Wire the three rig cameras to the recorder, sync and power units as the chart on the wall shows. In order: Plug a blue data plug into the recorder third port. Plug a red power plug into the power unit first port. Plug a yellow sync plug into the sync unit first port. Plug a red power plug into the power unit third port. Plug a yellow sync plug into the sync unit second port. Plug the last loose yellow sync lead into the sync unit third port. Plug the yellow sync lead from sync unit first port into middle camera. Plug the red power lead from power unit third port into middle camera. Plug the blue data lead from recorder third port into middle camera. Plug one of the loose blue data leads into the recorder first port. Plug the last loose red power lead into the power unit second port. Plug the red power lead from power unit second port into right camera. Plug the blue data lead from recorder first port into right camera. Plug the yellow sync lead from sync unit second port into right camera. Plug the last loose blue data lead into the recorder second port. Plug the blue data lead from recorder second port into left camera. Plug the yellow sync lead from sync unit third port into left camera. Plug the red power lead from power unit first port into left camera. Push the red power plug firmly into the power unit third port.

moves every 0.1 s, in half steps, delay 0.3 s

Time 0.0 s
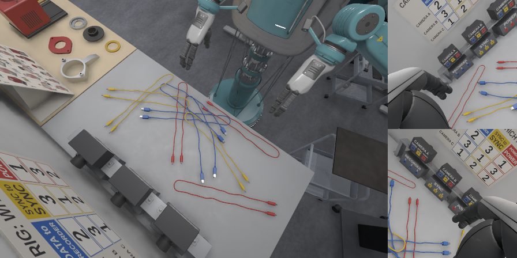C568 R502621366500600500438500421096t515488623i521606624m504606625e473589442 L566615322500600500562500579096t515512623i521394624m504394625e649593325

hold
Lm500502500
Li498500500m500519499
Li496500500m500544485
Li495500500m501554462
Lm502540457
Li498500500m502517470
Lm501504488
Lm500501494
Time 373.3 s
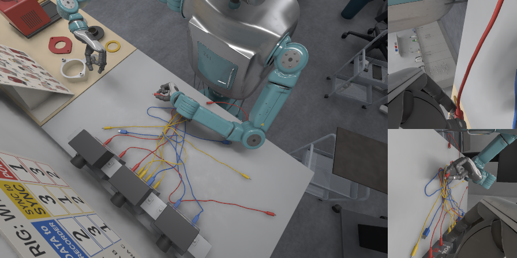C568 R399656377478572434595500469012t516528624i515566625m507543574e421615474 L460679361417555510489501401000t515464624i516443626m506455563e559671313

L440522421498434499500
L439524418498434499500
L439526418498436499500
L437528417498448499500e448486526
L437526417498462499500e447460481
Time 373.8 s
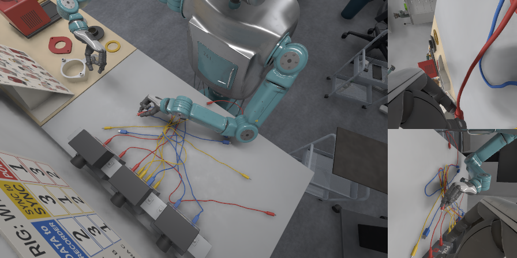C568 R399656377478572434595500469012t516528624i515566625m507543574e421615474 L442683339426556462546501411000t515464624i516443626m506455563e554676322

L441524419e452444457
L448522427500492500500e460442454
L462516440e468448460
L474512457e478458472
L487506476498500499500e488476483
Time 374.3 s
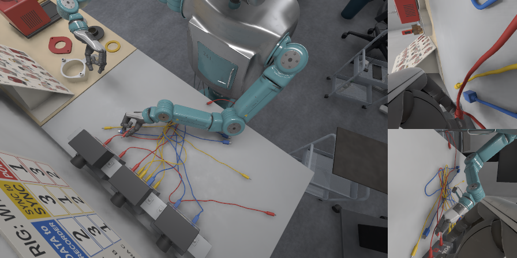C568 R399656377478572434595500468012t516528624i515566625m507543574e421615474 L426690318446556437576500435000t515464624i516443626m506455563e540670326

Lt504475489i506527487e496492494
Lt503482493i504520491m500499499
Lt502486495i503516494
hold
L502500496500502500500m500501500
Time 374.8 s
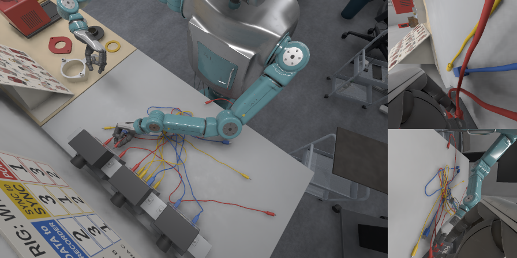C568 R399656377478572434595500469012t516528624i515566625m507543574e421615474 L420692308447556436577500436000t515464624i516443626m506455563e534662320

L502498492500504500500
L500496487500506500500
L495498487
L494498490e494482490
L493500492498502499500e491478487
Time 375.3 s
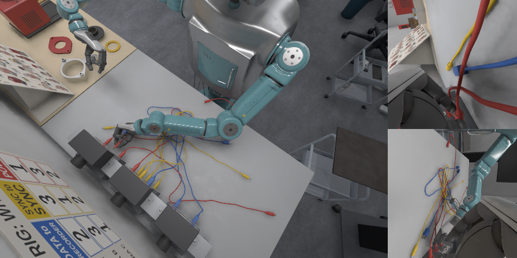C568 R399656377478572434595500469012t516528624i515566625m507543574e421615474 L420692308446556437576500435001t515465624i517443626m506455562e535661319

L495500491497502496500e493480488
Lt503481493i503519492m500500501e495490496
Lt503478492i504522490
Lt503475490i504526488
Lt503472488i505528486
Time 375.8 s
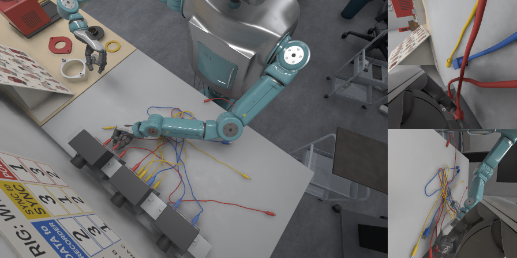C568 R399656377478572434595500469012t516528624i515566625m507543574e421615474 L419691306445556438574499433001t516465624i517443626m506455562e533656315

L498500495t504468485i507532483
L495500491495500496500t504468484i507532482
L493500488494500493500e485476495
L494500488495500496500e489478495
Le495490496
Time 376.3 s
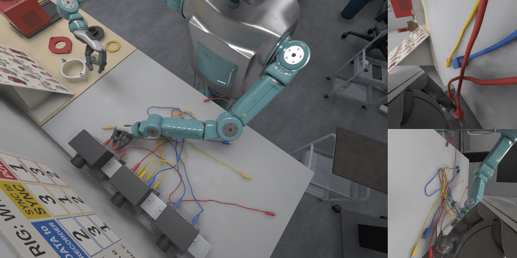C568 R399656377478572434595500469012t516528624i515566625m507543574e421615474 L419691305445556438574498433000t516464624i516443625m506455563e533656315

L498502490
hold
Lt501470485i507533482
hold
L497502488497506496500
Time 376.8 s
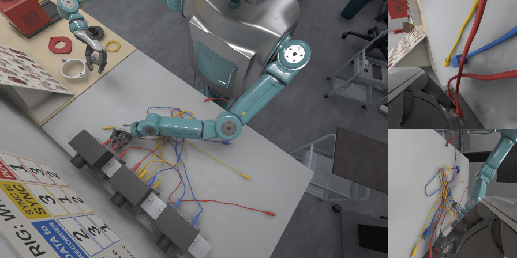C568 R399656377478572434595500469012t516528624i515566625m507543574e421615474 L418691305446556437574494433000t518463623i516443626m506455563e531653315

L495502482494514493500e488456479
L494500480494512495500e490456480
L496500480
hold
hold
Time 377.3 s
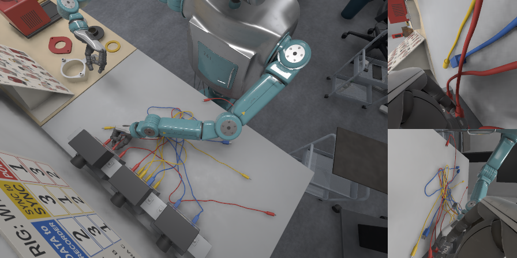C568 R399655377478572434595500469012t516528624i515566625m507543574e421615474 L418691305445556439570492429000t518463623i516443626m506455563e531649313

L498502486497504496500t498470485
L497502483497506496500
L496500485497504496500
hold
hold
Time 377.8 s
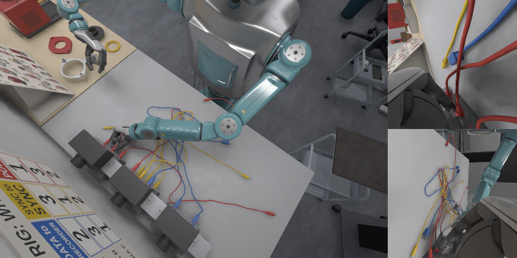C568 R399655377478572434595500469012t516528624i515566625m507543574e421615474 L418691304443556440567489427000t519463623i516443626m506455563e530646311

L500502491502496505500
L500502496505492509500t497471486i507534481
L502502501507490508500
L503500504507492508500
L504500502506494507500
